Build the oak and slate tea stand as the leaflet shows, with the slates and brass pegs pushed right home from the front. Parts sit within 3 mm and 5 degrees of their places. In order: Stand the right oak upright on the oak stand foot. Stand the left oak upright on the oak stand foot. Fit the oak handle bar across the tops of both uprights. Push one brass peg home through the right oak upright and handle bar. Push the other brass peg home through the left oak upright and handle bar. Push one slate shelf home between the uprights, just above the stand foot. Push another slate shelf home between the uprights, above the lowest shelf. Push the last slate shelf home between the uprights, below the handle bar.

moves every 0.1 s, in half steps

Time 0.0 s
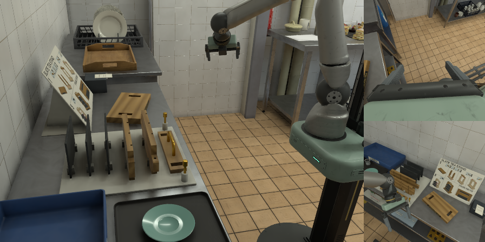C526 R548596596516574566599487491110e618515538

hold
R500494500
R500480500e500482500
R500464500e500464500
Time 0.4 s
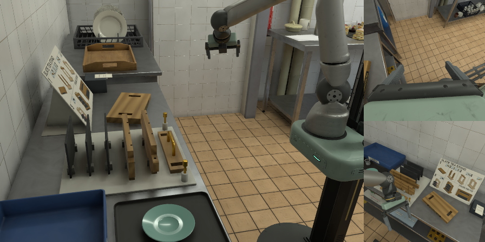C526 R548592596516574566599487491110e618514538

R500454500e500456500
R500454500e502458500
R500460500e500460500
R500474500e496462501
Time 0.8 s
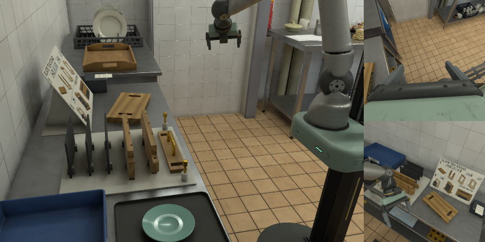C526 R548583596516574566599487491110e619505538

R500490500
hold
hold
hold
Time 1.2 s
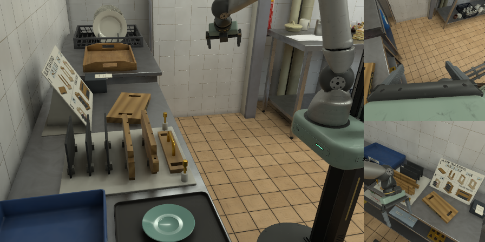C526 R548583596516574566599487491110e618502538

hold
B502500500
B510500500
B523499500
B537498500
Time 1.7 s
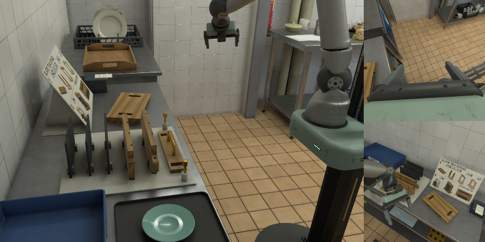C526 R544582595516574566599487491110e614502537

B548499500
B555499500
B559498500
B559498500
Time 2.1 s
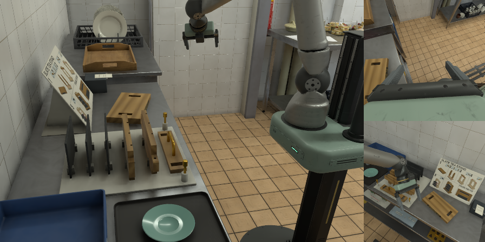C526 R524583590516574566599487491110e591502531

B554498500
B545498500
B535499500
B520500500
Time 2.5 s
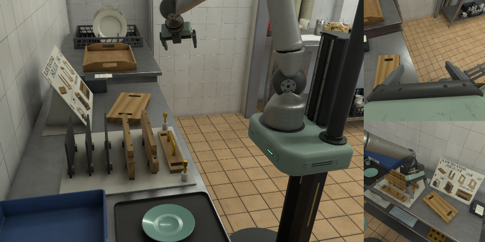C526 R500583585516574566599487491110e571502527

hold
hold
hold
hold
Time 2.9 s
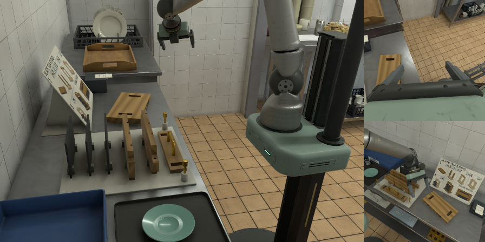C526 R499583585516574566599487491110e570502526

hold
R500500498
R498504490
R497510480
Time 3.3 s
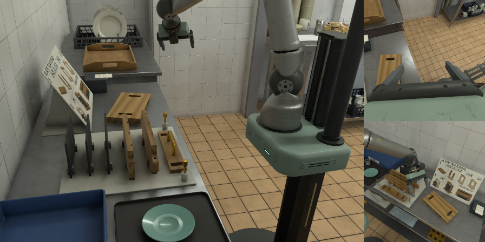C526 R499583584516574566599487491110e570502526

R494518460500498500500
R489526439500496502500
R486534419499496502500
R485540409499496502500
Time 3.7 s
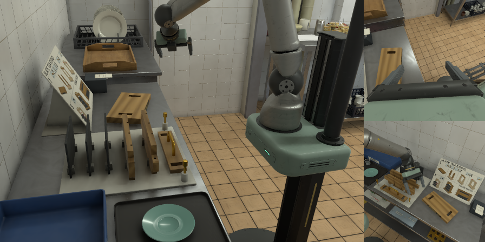C526 R497588571514574566599488493110e568502524

R483542403499496502500
R481542402499494502500
R481544402499494502500
R482544404499494502460
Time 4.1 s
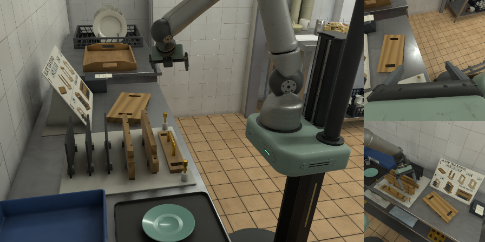C526 R493598550510574566599490497110e562504520

R480544404499494502460
R480546404499494502460
R478546405499492502469
R478546405497490503500
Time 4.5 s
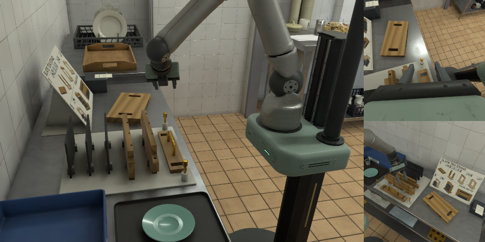C526 R488608529505575566600492502046e552508515

R476546405497490505500
R474548406497490505500
R472548408497486505500
R474550414497484505500
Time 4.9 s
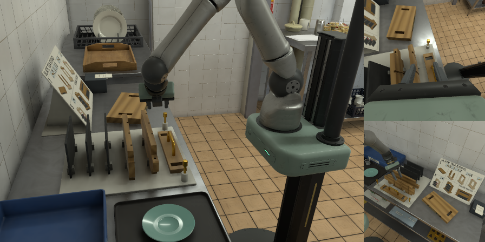C526 R483618508497576565599495511046e543515507

R475546426498484507500
R477538442498484507500e471526476
R487526464499488504500
R491516482499492502500
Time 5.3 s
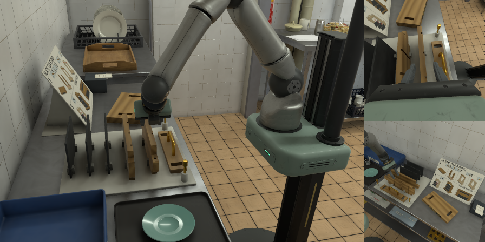C526 R478626495487576563598499521046e536520501

R496508491499496502500
hold
hold
hold
hold
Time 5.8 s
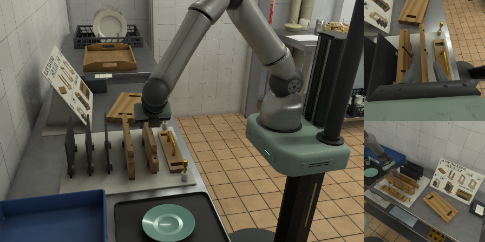C526 R478627494485577563597500523046e536521500

R499504504
R496510509
R494520518
R494530526
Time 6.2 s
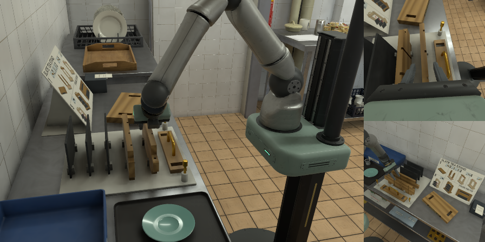C526 R477631497485577563597500523046e535521501

R492538533
R490540535
R493534531
R495528522
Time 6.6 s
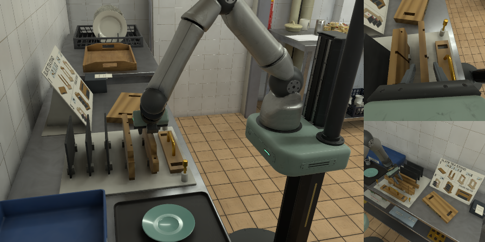C526 R475639504485577563597500523046e531524502

R497516513
R498508507
hold
R500502502
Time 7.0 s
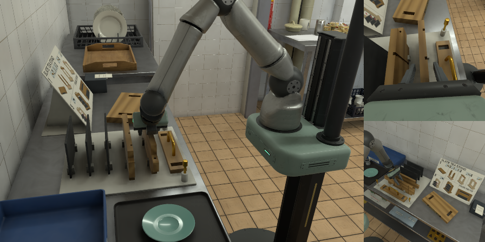C526 R475640505485577563597500523046e530525502

R500502500500500500460
R500500500500500500460
R500500500500500500460
R500500500500500500483
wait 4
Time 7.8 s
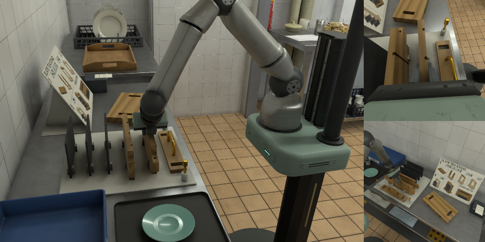C526 R475640505485577562597500523018e530525502

R500494500
R500488500
R500474500
R500464500
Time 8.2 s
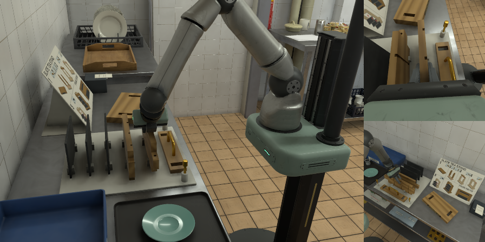C526 R475637505485577562597500523018e531524503

R500452500499500502500
R500446502497502503500
R502446510493506506500
R500450516488512509500
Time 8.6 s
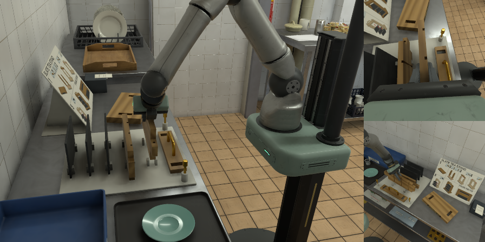C526 R475626507484579560598504520018e538518506

R499454527483516513500
R497460538479518516500
R497468552478520518500
R495472561476522520500
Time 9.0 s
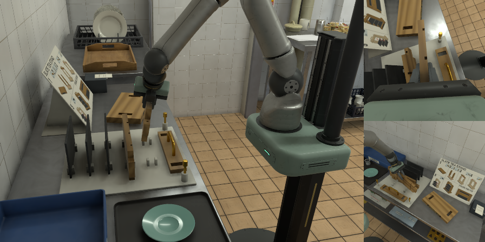C526 R474619516482586548598519504018e548511513

R493476568478522520500
R491480570478522518500
R490484573478522518500
R489484579478524518500
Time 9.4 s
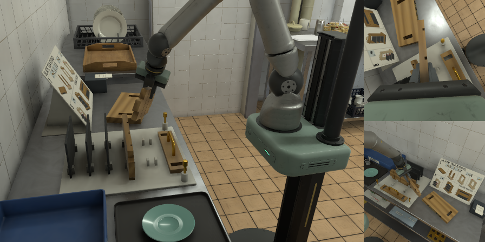C526 R472615532477590536593531483018e556507521

R490486581478524518500
R488486582478522518500
R486488582478522518500
R484488584478524518500
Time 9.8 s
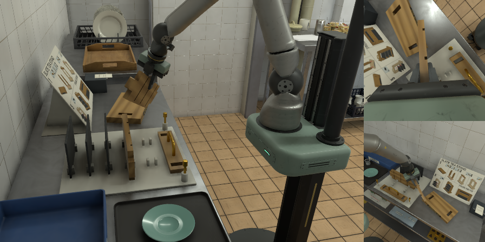C526 R469613550470592525584538461018e560505528

R484490584478524520500
R484490583478522520500
R484492583478522518500
R484492583478524518500
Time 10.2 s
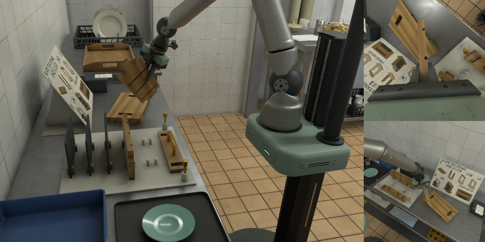C526 R466611569461591515569540440018e561507538

R484492583478524518500
R483492581478524518500e508518570
R482492581478524520500e511522574
R482492581478522520500e512524569
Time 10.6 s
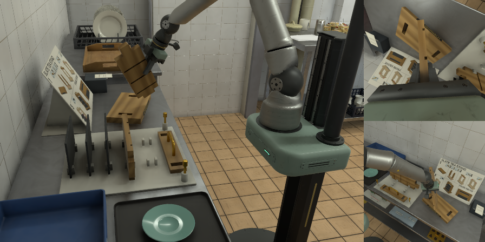C526 R462610584452587509554537424018e562510552

R482492575478522518500e509526566
R482494575478524518500e508528564
R481494573478524518500e510530562
R483496570478524520500e511534559
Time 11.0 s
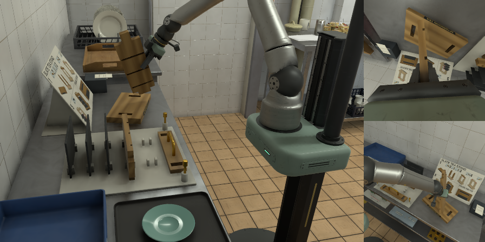C526 R457609603440580503532528409018e564517566

R482496567478524520500e510534555
R483498562478524518500
R482500558478524518500
R483504554478524518500
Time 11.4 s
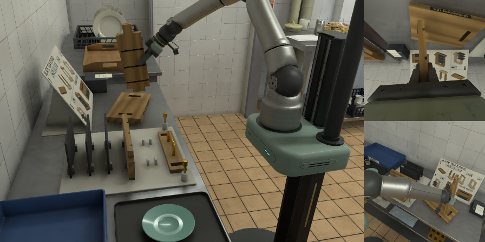C526 R453609617430572502511514402018e566524578

R487510547480522518500
R489516536481520515500
R492520525486516512500
R495522514492512508500
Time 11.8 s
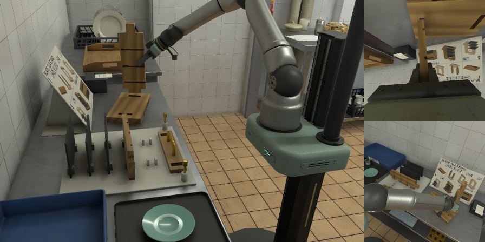C526 R451613624424565504497502400018e567532586

R499518504495506505500
R500510502
R500504500
hold
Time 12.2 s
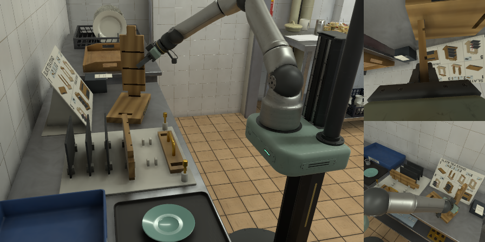C526 R451616624424564504495501400018e568534589

R500498500499500502500
hold
hold
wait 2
R502500500
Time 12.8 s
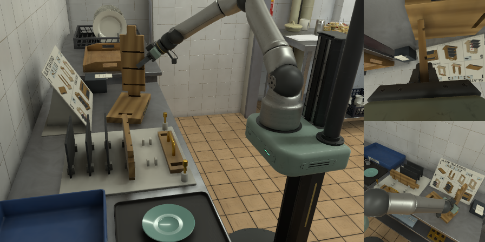C526 R451616624423564504495500400018e568535589

R501502498
R501506498
R502510500
R502514500
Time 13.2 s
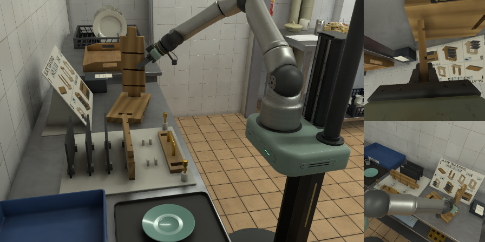C526 R451618624423564504495500400018e568536590

R500518500
R500520500
R500518500
R502512500
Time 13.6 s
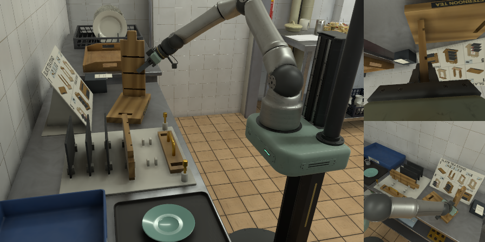C526 R451622624423564504495500400018e568539592

R500506500
R500502500
hold
hold
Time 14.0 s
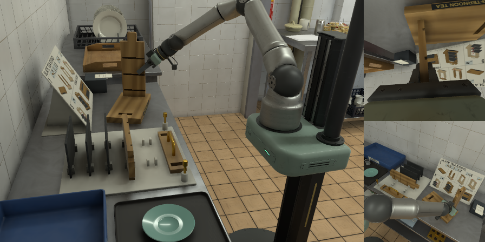C526 R451623624423564504495500400018e568539593

R500502500500500500520
hold
hold
hold
